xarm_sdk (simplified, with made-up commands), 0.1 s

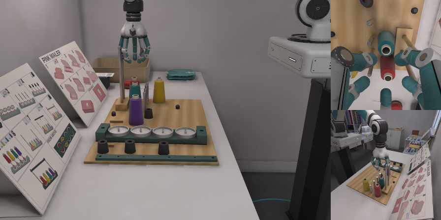R 675 -205 226, 0 0 -100, 62 -78 0, 50, tips 0 -33 146, 31 -10 147, 20 27 147, -20 27 147, -32 -10 147. Base. Camera 562 1058 471, -1 -94 -35, -100 1 1
arm.set_servo_cartesian([675.0, -204.9, 225.8, 179.9, -0.2, 38.6])
arm.set_gripper_position(271)
arm.move_thumb(0.0, -33.0, 146.5)
arm.move_index(31.2, -10.2, 146.6)
arm.move_middle(19.6, 27.0, 146.5)
arm.move_ring(-19.5, 26.9, 146.7)
arm.move_little(-31.7, -10.2, 146.8)
base.move(0.0, 0.0, 0.0)

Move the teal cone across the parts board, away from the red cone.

arm.set_servo_cartesian([675.0, -205.0, 180.3, 179.8, -0.2, 38.9])
arm.set_gripper_position(272)
arm.move_thumb(0.0, -33.2, 146.2)
arm.move_index(31.5, -10.4, 146.7)
arm.move_middle(19.5, 27.5, 146.8)
arm.move_ring(-19.9, 27.2, 146.7)
arm.move_little(-32.0, -10.4, 146.9)
base.move(-0.1, 0.1, 0.0)
